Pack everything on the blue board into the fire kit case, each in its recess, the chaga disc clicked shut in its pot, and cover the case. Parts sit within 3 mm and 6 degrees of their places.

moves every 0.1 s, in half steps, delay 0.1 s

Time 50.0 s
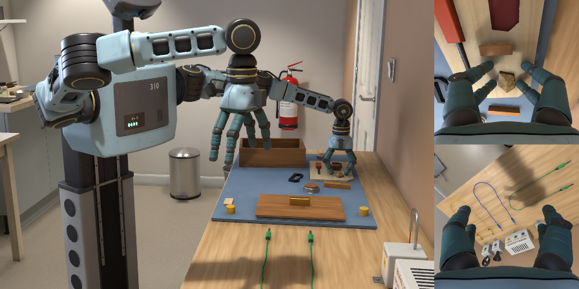C515 R511568487500600500563500578112t519434631i519566631m481566631r481434631e435524491 L607637670500600500597500478042t519530631i519472631m481473630r481526630e533561674

Lm500498501r500502501
Lt500498500
L496490499
L496474499
L496458493500490500500t500495500i500505500m500505500r500495500
L492452482500474500500
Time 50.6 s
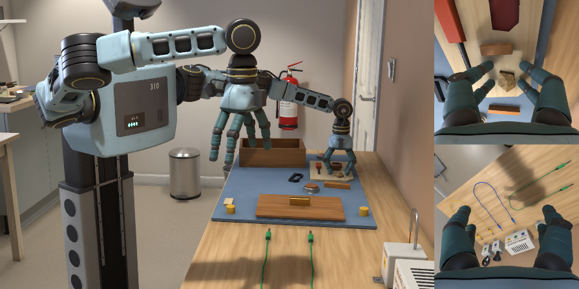C515 R512568487500600500563500578112t519434631i519566631m481566631r481434631e435524491 L607635670499600500598500478040t519528631i519471631m481471631r481528631e532560675

L486460464500448500500t500495500i500505500m500505500
L482474442500420500500t500499500i500501500m500501500r500499500
L475488426500396500500t500496499i500506499m500506499r500494499
L474494415500382500500t500499500i500502500m500502500r500498500
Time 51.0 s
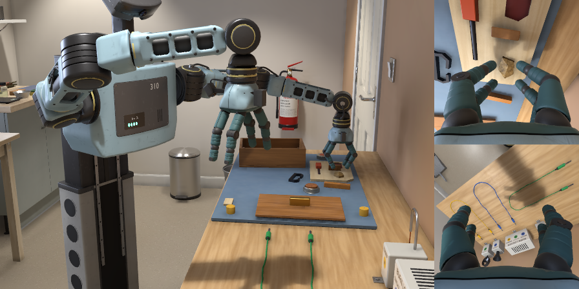C515 R511567487500600500563500578112t519434631i519566631m481566631r481434631e435524491 L605629663500600500599500511030t519523631i519476631m481476631r481524631e531558677

L471496410500374500500t500497499i500505499m500505499r500496499
L471498410500374500500t500501500i500500501m500499500r500501500
L473500419500384500500i500499500m500500501e511496488
L478504431498402500500t500501501m500499501r500501501
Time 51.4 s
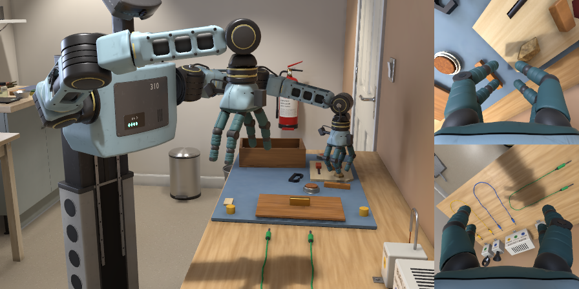C515 R512568487500600500563500578112t519434631i519566631m481566631r481434631e435524491 L601629648500600500568500573025t519521630i519479631m481479630r481521630e531558677

L484508450498430500500i500499500
L488514472500458502500
L493516488500480502500
hold
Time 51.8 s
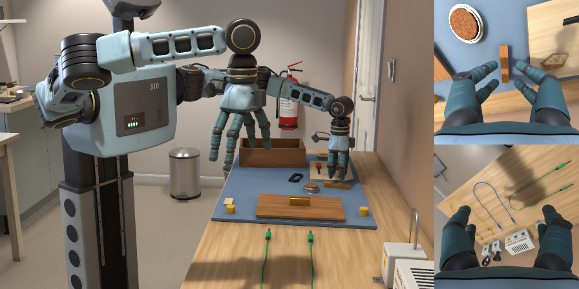C515 R512568487500600500563500578112t519434631i519566631m481566631r481434631e435524491 L599631640500600500535500594027t519522631i519478631m481478631r481522631e532558675

hold
hold
hold
L498508500
L498520500499500498500
